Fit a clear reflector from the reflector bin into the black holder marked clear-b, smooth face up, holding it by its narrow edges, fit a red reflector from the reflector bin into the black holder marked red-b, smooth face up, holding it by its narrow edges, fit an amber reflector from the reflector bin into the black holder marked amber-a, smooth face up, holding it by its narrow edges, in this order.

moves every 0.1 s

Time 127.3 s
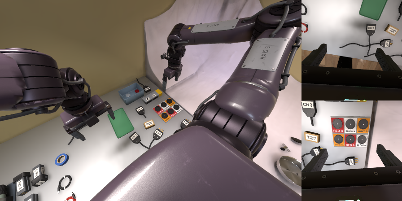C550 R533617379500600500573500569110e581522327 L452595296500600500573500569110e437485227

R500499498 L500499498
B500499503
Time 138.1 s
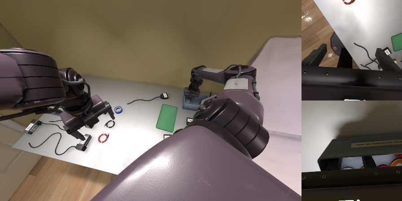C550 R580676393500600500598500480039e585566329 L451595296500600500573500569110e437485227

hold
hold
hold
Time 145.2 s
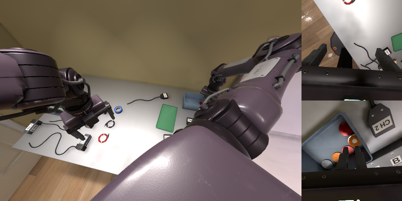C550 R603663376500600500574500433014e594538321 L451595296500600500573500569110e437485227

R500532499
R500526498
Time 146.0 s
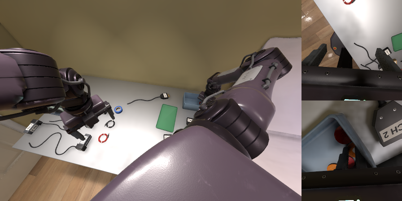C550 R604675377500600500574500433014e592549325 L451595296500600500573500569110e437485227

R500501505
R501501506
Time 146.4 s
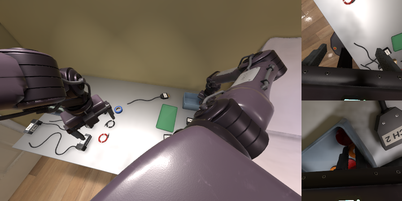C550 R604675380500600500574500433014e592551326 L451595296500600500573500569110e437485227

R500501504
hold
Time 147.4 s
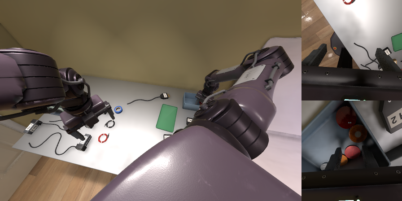C550 R597673375496600495572500430045e592548324 L451595296500600500573500569110e437485227

hold
hold
hold
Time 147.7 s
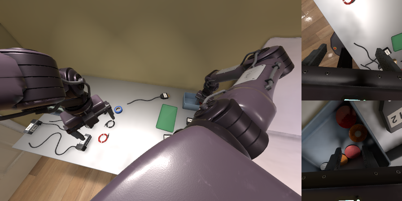C550 R597673375496600495572500430045e592548324 L451595296500600500573500569110e437485227

hold
R499504497500501501500
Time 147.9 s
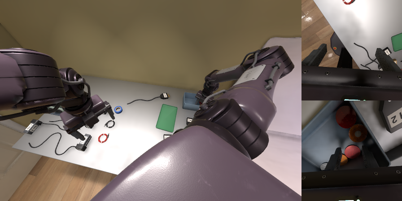C550 R597673375495600495572500430045e592548324 L451595296500600500573500569110e437485227

R498508497
R498507497500501500500
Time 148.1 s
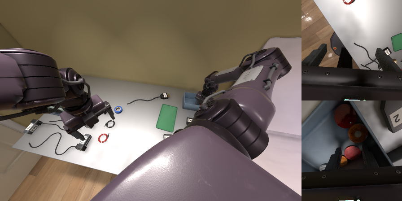C550 R596675374495600495571500430045e592549325 L451595296500600500573500569110e437485227

R499505499
R500502499
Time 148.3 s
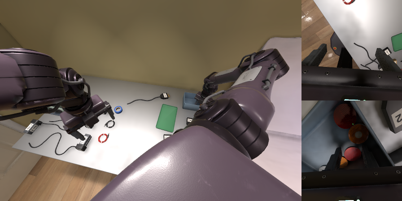C550 R596676374495600495571500429045e592550325 L451595296500600500573500569110e437485227

hold
R500499498500500500482
hold
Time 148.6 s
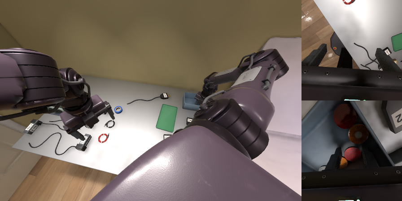C550 R596676374495600495571500429045e592550325 L451595296500600500573500569110e437485227

hold
hold
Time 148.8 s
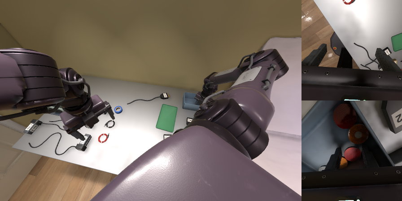C550 R596676374495600495571500429045e592550325 L451595296500600500573500569110e437485227

hold
hold
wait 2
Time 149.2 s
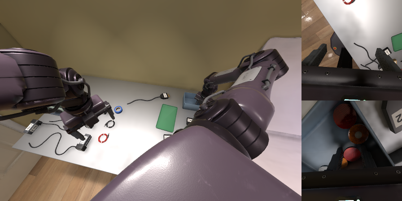C550 R596676374495600495571500429039e592550325 L451595296500600500573500569110e437485227

R500492500
R500482501
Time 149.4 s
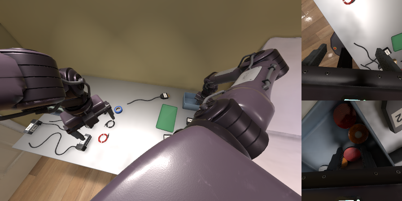C550 R596675374495600495571500429039e592550325 L451595296500600500573500569110e437485227

R501467501
R501455500
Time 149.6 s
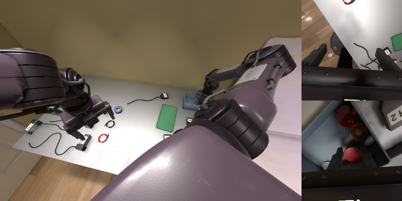C550 R597669375495600495571500429039e593545323 L451595296500600500573500569110e437485227

R501451498
R501455492500499500500
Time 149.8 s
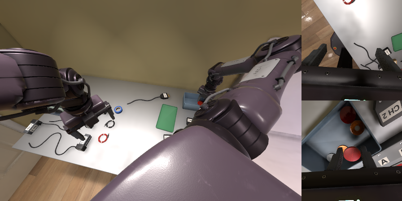C550 R597658375495600495571500429039e595537320 L451595296500600500573500569110e437485227

R501469475500496500500
R503486457500494500500
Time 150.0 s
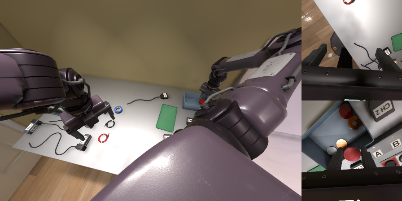C550 R597651371496600495573500431039e596530316 L451595296500600500573500569110e437485227

R504498446500493501500
R504504442500493501500
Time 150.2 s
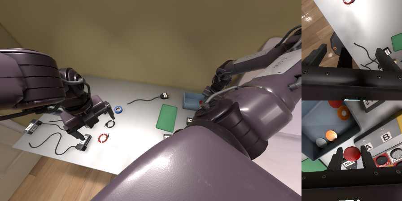C550 R598650359496600495576500435039e597524310 L451595296500600500573500569110e437485227

R504512442500493500500
R504519444500492500500
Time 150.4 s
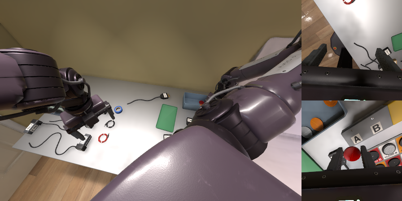C550 R599653347496600495580500439039e598520307 L451595296500600500573500569110e437485227

R504523445499492500500
R504523447499493500500
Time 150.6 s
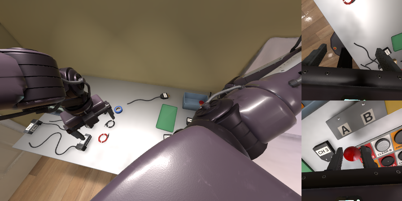C550 R599657338496600495582500443039e598520306 L451595296500600500573500569110e437485228

R503518457500494500500
R503511470501496500500
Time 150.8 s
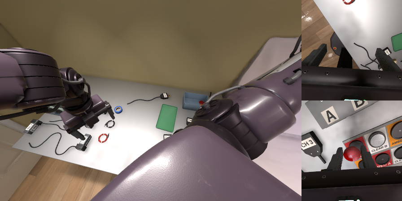C550 R600663325496600494586500449039e598520306 L451595296500600500573500569110e437485227

R502505484500498500500
R500501494
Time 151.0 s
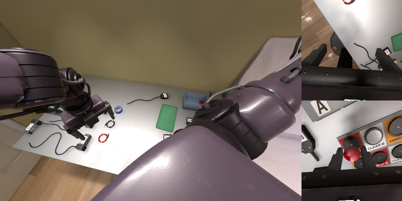C550 R600664321496600494587500450039e598521306 L451595296500600500573500569110e437485228

hold
hold
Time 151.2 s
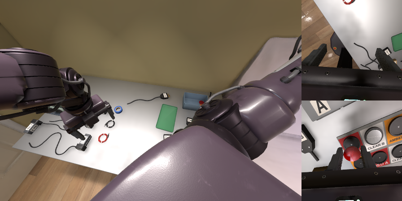C550 R600664321497600494587500450039e598521306 L451595296500600500573500569110e437485227

hold
R501512500505500497500
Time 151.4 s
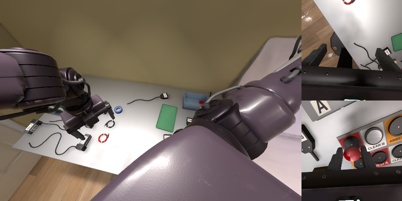C550 R600664321497600494587500450039e598521306 L451595296500600500573500569110e437485227

R501522501509500495500
R500520500507500497500
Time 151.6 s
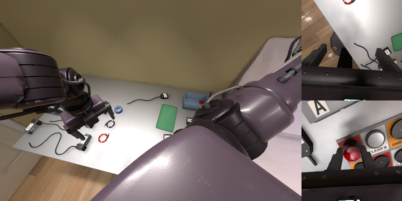C550 R601669322500600500587500450039e599525308 L451595296500600500573500569110e437485228

R500514499503500499500
R500508499
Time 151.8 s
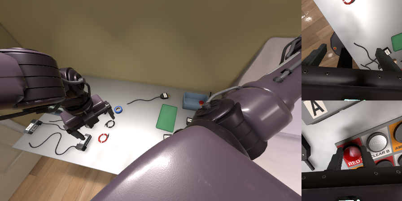C550 R601673322501600503587500450039e599528310 L451595296500600500573500569110e437485227

R500504499
R499502497
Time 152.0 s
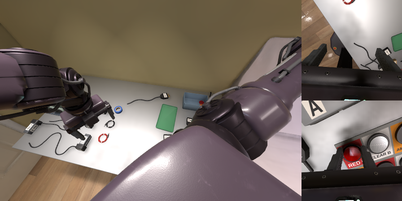C550 R601674322501600503587500450039e599529310 L451595296500600500573500569110e437485227

R498500496
R499500497
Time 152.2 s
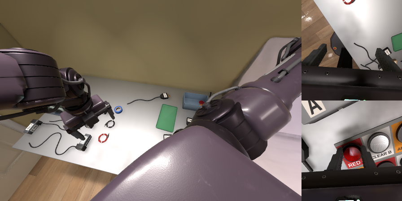C550 R600674321501600503587500450039e599529311 L451595296500600500573500569110e437485227

hold
hold
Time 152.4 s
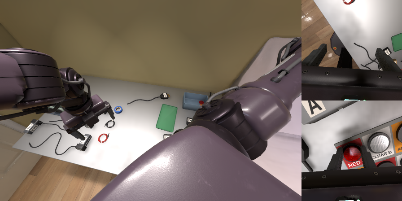C550 R600674321501600503587500450039e599529311 L451595296500600500573500569110e437485227

hold
R500499498500500500510
R500499498500500500508
hold
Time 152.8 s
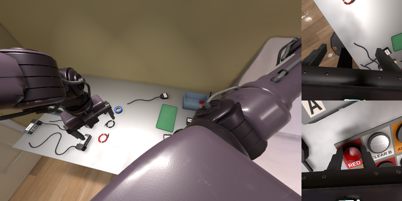C550 R600674321501600503587500450039e599529311 L451595296500600500573500569110e437485227

hold
hold
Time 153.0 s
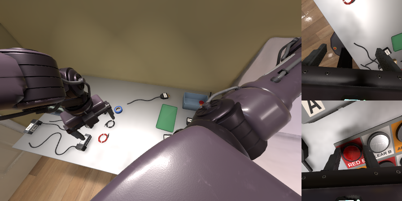C550 R600674321501600503587500450047e599529311 L451595296500600500573500569110e437485227

hold
R500496500
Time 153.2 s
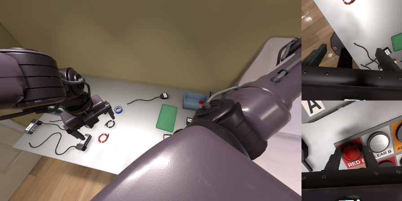C550 R600674321501600503587500450047e599529311 L451595296500600500573500569110e437485227

R500491500
R499482504
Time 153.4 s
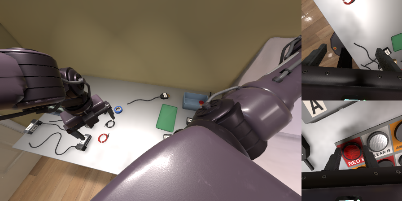C550 R600672321501600503587500450047e599528310 L451595296500600500573500569110e437485227

R497472511500501500500
R494466520500502500500
